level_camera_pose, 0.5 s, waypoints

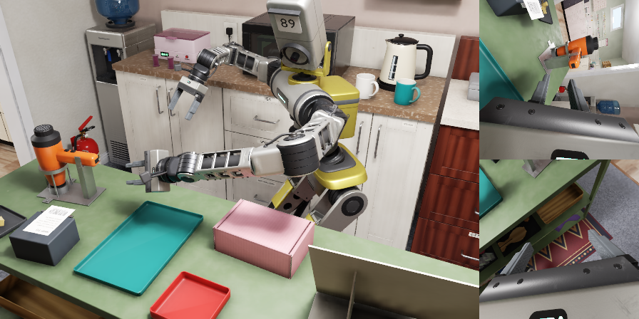R -224 614 1422, -49 79 -38, -61 0 79, 108. L -311 626 1017, -85 33 41, -4 -82 57, 36. Base. Camera 770, -1 50 87, 100 2 0
R444653606451579462439500579108 L422656504415533541496418557036 B500500500

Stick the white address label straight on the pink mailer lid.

L403657499407532484464418544036
